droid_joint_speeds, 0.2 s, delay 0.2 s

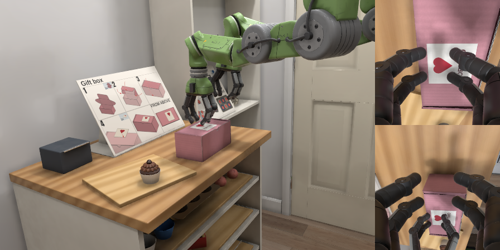R joints -3 -18 79 49 142 127 -42, 528 -143 168, 13 14 -98, -99 -2 -14, 40, tips 19 -28 147, 18 29 147, -18 28 147, -18 -28 146. L joints -22 2 70 24 37 -114 61, 542 13 109, 4 0 -100, -100 -2 -4, 28, tips 18 22 147, 18 -22 147, -18 -22 147, -18 22 146. Torso joints 829. Base. Camera -92 948 414, 57 -77 -28, -81 -58 -6

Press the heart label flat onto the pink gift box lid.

[0.01, 0.07, -0.04, -0.05, 0.01, -0.02, 0.00, 0.68, 0.000, 0.000, 0.000, 0.000, 0.000, 0.000, 0.000, 0.000, 0.000, 0.000, 0.000, 0.000, 0.00, 0.04, -0.15, 0.00, -0.07, 0.14, -0.08, 0.77, 0.000, 0.000, 0.000, 0.000, 0.000, 0.000, 0.000, 0.000, 0.000, 0.000, 0.000, 0.000, 0.000, 0.000, 0.000, 0.00]
